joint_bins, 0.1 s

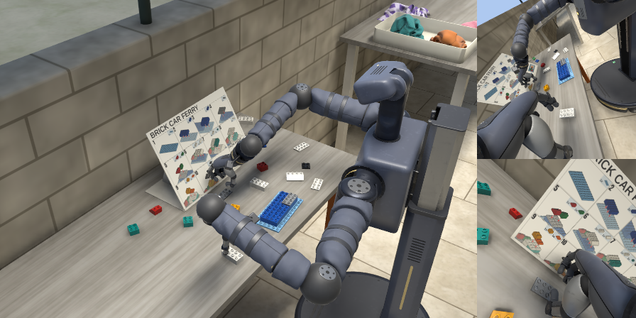R joints 96 3 -100 87 58 -83 96, 563 83 55, 1 0 -100, 99 -11 1, 18, tips 17 24 107, 17 70 108, 6 43 74, -10 40 66, -22 39 59. L joints 94 95 -77 104 128 -92 -64, 358 420 163, 0 0 -100, -18 98 0, 76, tips 15 -1 124, 24 -93 125, 6 -93 125, -10 -40 66, -21 -39 60. Torso joints 505. Base. Camera -128 1362 1177, 36 -74 -57, -90 -44 0

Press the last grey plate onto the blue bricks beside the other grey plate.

127 128 127 128 127 129 129 49 128 128 128 128 128 128 128 128 128 128 128 128 128 128 128 128 128 128 128 128 128 128 202 128 128 128 128 128 128 128 128 128 128 128 128 128 128 128 128 128 128 128
